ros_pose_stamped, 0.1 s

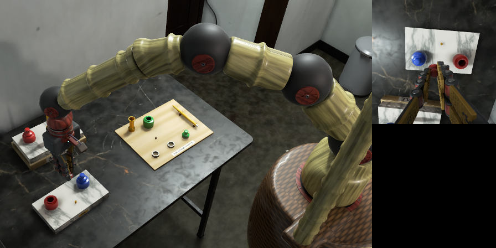R 573 512 874, 0 0 -100, -23 97 0, 13. Base. Camera -181 818 1899, 49 -50 -71, -63 -77 11
pose: {position: {x: 0.5732, y: 0.5123, z: 0.8742}, orientation: {x: 0.114, y: -0.993, z: 0.002, w: 0.000}}
gripper: {position: 0.0133}
base: {forward: 0.0000, left: 0.0000, turn_left: 0.000}

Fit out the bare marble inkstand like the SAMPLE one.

pose: {position: {x: 0.5620, y: 0.5614, z: 0.8681}, orientation: {x: 0.153, y: -0.988, z: -0.002, w: -0.001}}
gripper: {position: 0.0061}
base: {forward: 0.0000, left: -0.0001, turn_left: 0.000}
